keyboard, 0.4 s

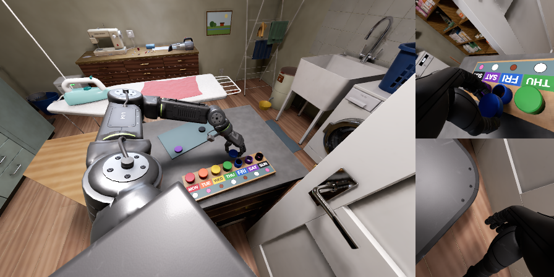R 167 1007 -281, -31 87 -39, 67 49 57, 81, tips 13 -10 103, 18 89 104, 3 90 105, -11 90 102, -24 88 86. L 116 498 379, 0 100 1, -95 0 31, 34, tips 13 -16 104, 20 -63 105, 5 -62 105, -9 -36 47, -18 -35 43. Base. Head 48 47. Camera 1363, 0 73 68, 100 0 0

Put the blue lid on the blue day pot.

L> d16 s16 e2 x15
